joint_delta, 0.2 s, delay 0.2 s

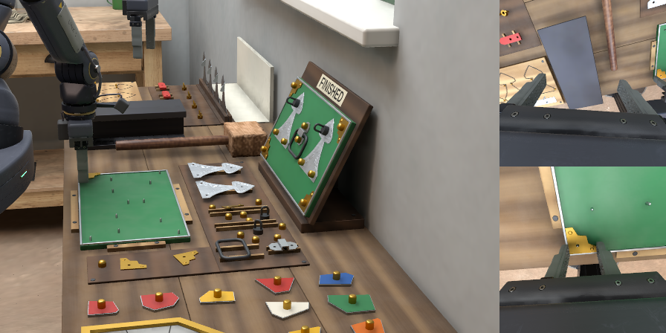R joints -54 60 5 102 -25 38 61, 267 153 21, -1 0 -100, 32 -95 0, 41. L joints 17 2 -15 100 -18 68 -27, 330 451 228, 0 0 -100, 0 -100 0, 110. Torso joints 505. Base. Camera 808 -1399 590, -12 94 -32, 99 13 1

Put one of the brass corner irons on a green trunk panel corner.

R500500500499500502500511
